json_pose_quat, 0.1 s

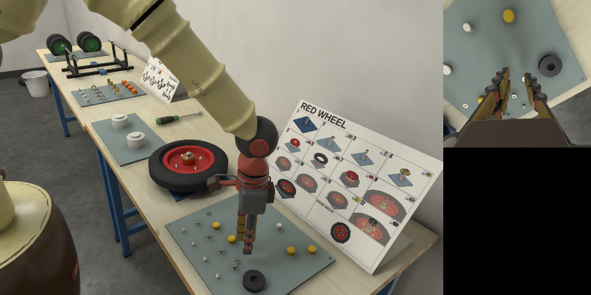R 629 -97 54, 0 0 -100, -18 -98 0, 28. Base. Camera 461 -579 612, 18 84 -52, 98 -19 3
{"arm": {"position": [0.629, -0.097, 0.054], "rotation": [0.002, 0.996, -0.089, 0.000], "gripper": 0.028}, "base": [0.000, 0.000, 0.000]}

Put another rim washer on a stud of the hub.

{"arm": {"position": [0.631, -0.097, 0.040], "rotation": [0.002, 0.993, -0.114, 0.000]}}
